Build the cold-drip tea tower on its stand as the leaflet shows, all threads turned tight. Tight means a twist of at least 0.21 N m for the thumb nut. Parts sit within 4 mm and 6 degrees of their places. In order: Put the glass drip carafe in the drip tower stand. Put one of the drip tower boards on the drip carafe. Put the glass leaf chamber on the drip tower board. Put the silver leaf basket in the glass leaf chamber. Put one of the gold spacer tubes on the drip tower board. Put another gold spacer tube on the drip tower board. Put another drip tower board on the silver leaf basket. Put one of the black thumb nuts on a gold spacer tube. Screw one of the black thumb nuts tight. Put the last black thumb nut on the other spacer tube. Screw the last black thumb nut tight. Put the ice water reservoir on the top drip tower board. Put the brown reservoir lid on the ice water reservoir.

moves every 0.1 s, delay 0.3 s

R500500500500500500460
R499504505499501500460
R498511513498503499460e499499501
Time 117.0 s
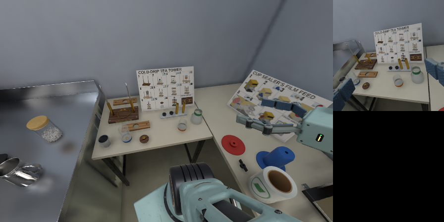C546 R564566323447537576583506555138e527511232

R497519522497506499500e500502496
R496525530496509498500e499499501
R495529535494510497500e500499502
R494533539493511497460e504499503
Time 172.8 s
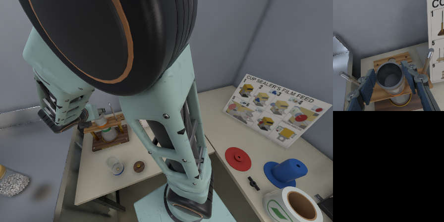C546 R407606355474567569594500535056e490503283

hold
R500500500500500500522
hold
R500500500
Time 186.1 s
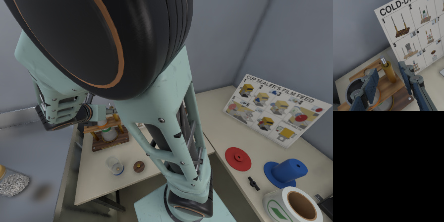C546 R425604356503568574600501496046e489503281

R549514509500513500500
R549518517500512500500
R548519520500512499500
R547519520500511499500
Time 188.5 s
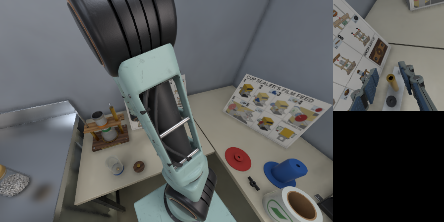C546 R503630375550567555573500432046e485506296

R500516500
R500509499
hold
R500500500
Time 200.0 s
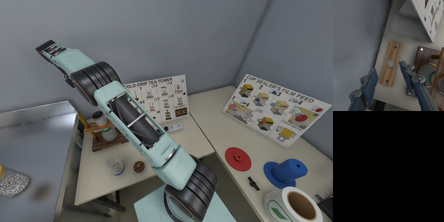C546 R394612392515597520574502433050e452542321

R500549500494519509500
R499539499495515507500
R500528499496511505500
R500515500498507504500
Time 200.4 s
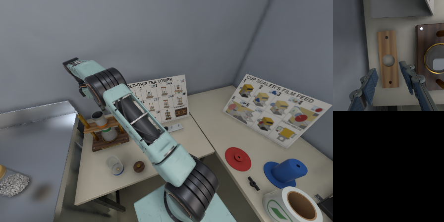C546 R394635392506600505550501413050e453550329

R500505500
hold
hold
R500500500500499500534
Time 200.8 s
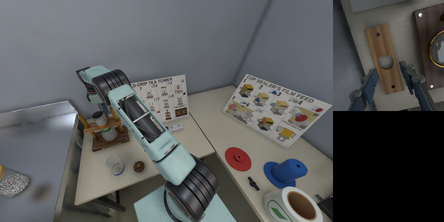C546 R394645392500600500536500407050e455553333

hold
hold
hold
hold
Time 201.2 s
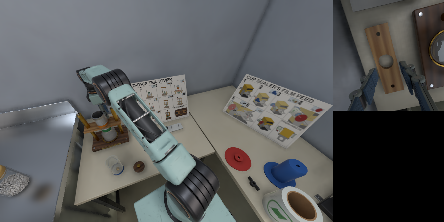C546 R394645392500600500537500407053e455552333

hold
R500501500
R500507501
R500515503
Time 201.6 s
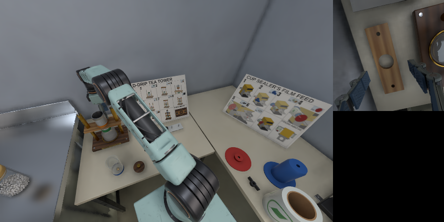C546 R394645392500600500537500407084e455552333

R500522504
R500525503
R500523501
R500518501
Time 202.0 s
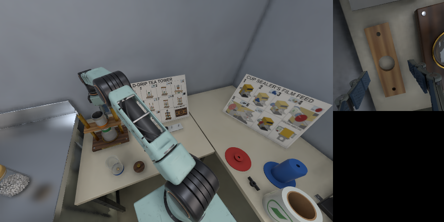C546 R394649392500600500537500407084e455554333

R500513500
R500509500
hold
hold
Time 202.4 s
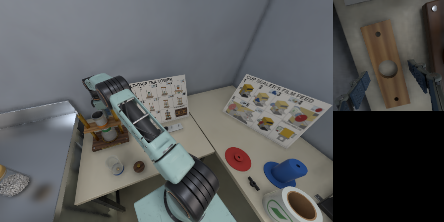C546 R394659393500600500537500407084e454559335

hold
R500500500500500500462
hold
hold
hold
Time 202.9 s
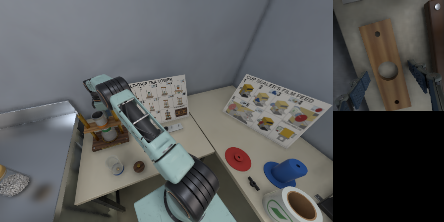C546 R394660393500600500537500407084e453560335

hold
hold
R500496500
R500487500
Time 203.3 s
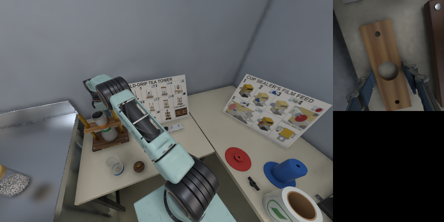C546 R394660393500600500537500407057e453560335

R500475500
R500463500
R501455498500501500500
R502451495
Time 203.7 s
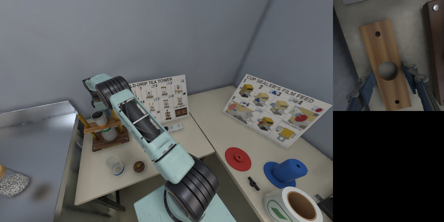C546 R394658393500600500537500407057e454559335

R503451491500500501500
R504453487
R506453484500500500500e509469481
R506454481500500500500
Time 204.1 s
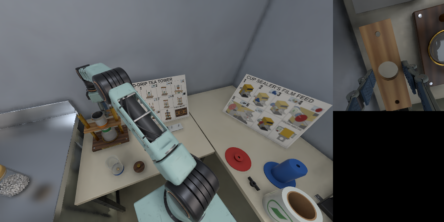C546 R394639392499600500536501407057e457550332

R506455478500500500500
R508456479500501500500
R508455479
R507455478500500501500
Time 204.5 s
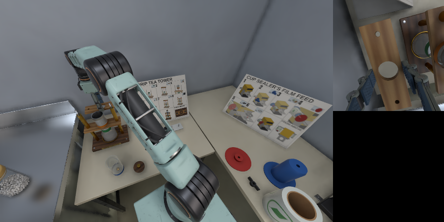C546 R396619385498600501536502407057e461535324

R508457476
R510462472
R512469466500500500500
R514481460
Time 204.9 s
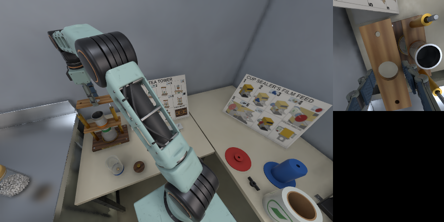C546 R400599376496600502536503407057e468523316

R516491455500501501500
R516501456
R514506460
R511506470
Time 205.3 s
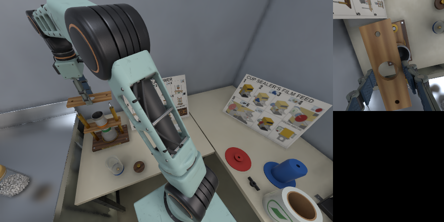C546 R405586361495600503536504407057e477512304

R507504481
R503501492
hold
R500500500
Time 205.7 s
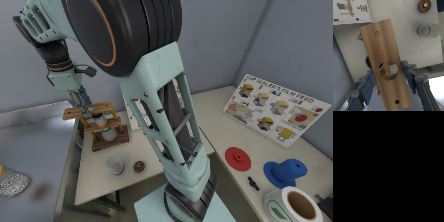C546 R411587344494600503535505406057e487505293

hold
R499500503
R496500512
R493501521500500501500
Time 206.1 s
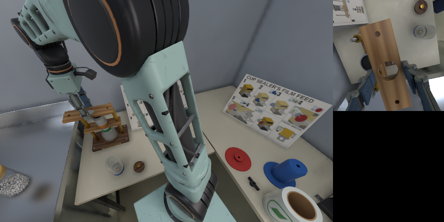C546 R412588342495600502535504406057e488505292

R492501527
R492501528501500501500
R494503521
R496504513
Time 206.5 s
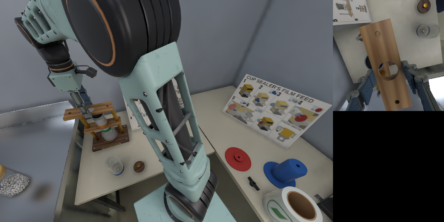C546 R410588347494600502535504406057e486506295

hold
hold
hold
hold
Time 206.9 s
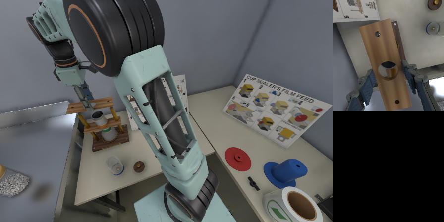C546 R408589356494600503535505406057e481509301

hold
R500501500
R500503500
R500505500
R500505500
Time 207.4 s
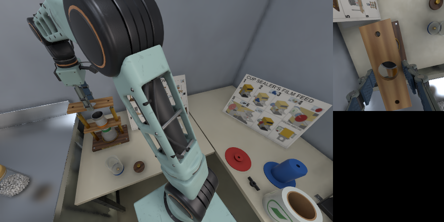C546 R407589356493600503535505406057e481509300

R499505500
R499505500
R500505500
R500504500501500500500
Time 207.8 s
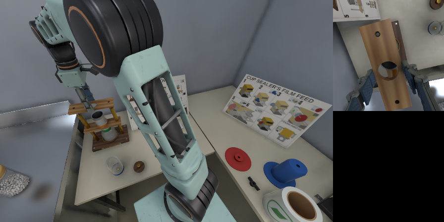C546 R407591356494600503535505406057e481509301

R500502500
hold
R500500500
hold
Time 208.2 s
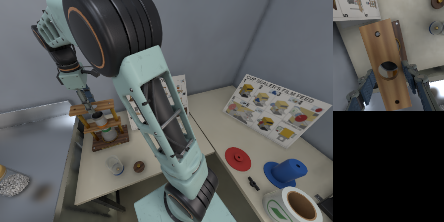C546 R407593356494600504535506406057e481510301

hold
R501504500
R503508499
R502510499
R501510499
R501508500499500498500
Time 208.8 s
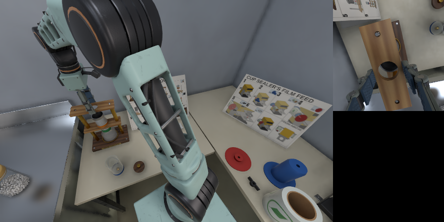C546 R407595356494600504535506406057e481510301

R500505500498500497500
R499504500498500496500
R498504501498500497500
hold
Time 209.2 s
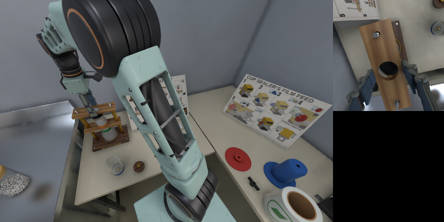C546 R407598356495600504535505406057e480510301

R500502501499500500500
hold
R499502500500500500500
R500500500
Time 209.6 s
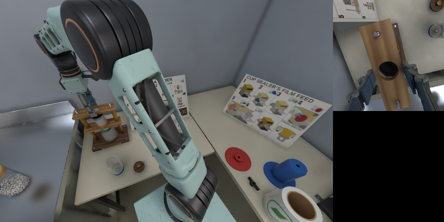C546 R407599357499600501535502406057e477512304

hold
hold
hold
R500500500500500500521
hold
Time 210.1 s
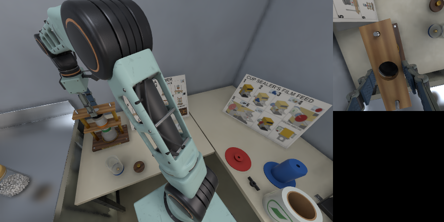C546 R407599357499600501535501406057e477512304

hold
hold
hold
R499494500
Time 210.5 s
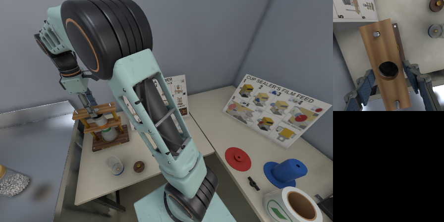C546 R407599357499600501535501406068e477512304

R499484501500499500500
R500471501500498500500
R503460501500498500500
R514462502500497500500
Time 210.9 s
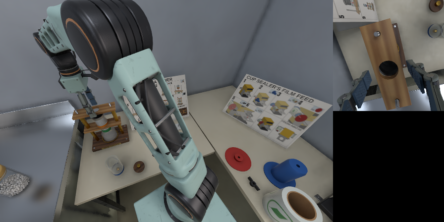C546 R407597357499600501535501406078e477512303

R530477504500496500500
R542496506500496499500
R546513506500496499500
R545523506499497499500
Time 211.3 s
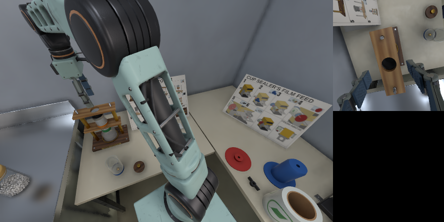C546 R411582357499600501539502408078e480510302

R545526507499497500500
R545526507500497500500
R544525506500497499500
R544525506500497499500
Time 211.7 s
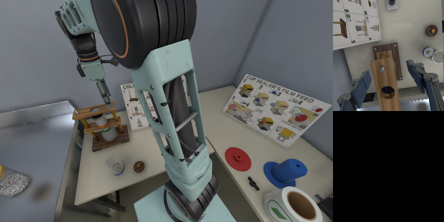C546 R431588361499600501544501410078e491505298

R545526506500497500500
R545526506500496500500
R544524506500496499500
R544525506500497499500
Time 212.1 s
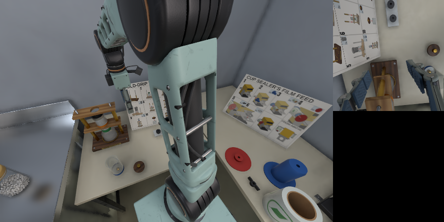C546 R450600364499600501548501413078e498503295

R544525506500497499500
R545526506500497499500
R543526507500497500500
R539530506500497500500
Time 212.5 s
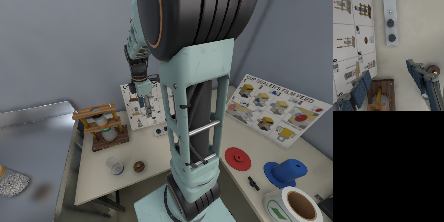C546 R470611367499600500553501415078e503502294

R534536505500497499500
R526542503500496499500
R515544502500496499500
R507539501
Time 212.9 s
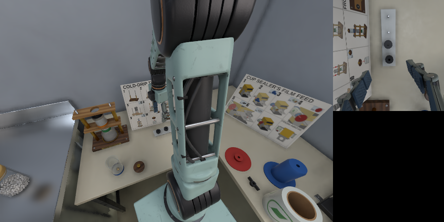C546 R488624370499600500557501418078e505503298

R502530500501499500500
R500518499501499500500
R500506500
hold
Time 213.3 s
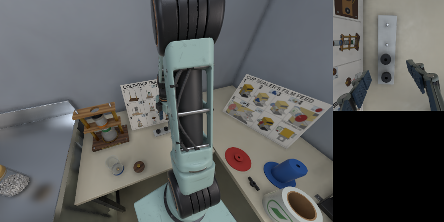C546 R494642371500600499561500421078e503507310

hold
R500501500500500500478
R501507502
R501514505
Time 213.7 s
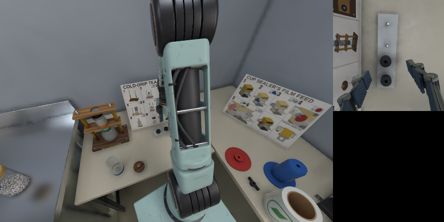C546 R494645371500600500561500421078e502509313

R501520506
R501522504e493511517
R500518502
R500513500
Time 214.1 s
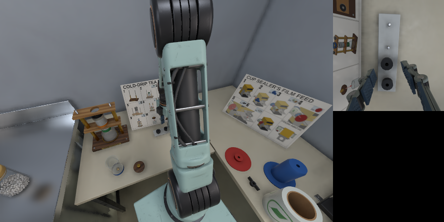C546 R494649372500600500561500421056e502510316

R500509500
R500507499
R500503500
hold
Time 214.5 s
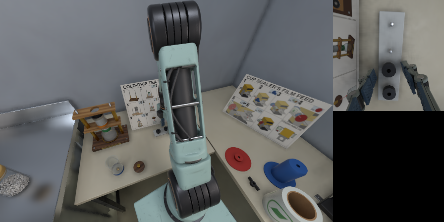C546 R494656373500600500561500421056e500514322

hold
R500500500500500500462
hold
hold
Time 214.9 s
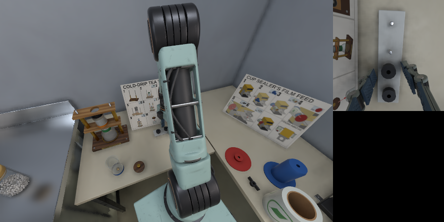C546 R494657373500600500561500421056e500515323

hold
hold
hold
R500494500500498500500
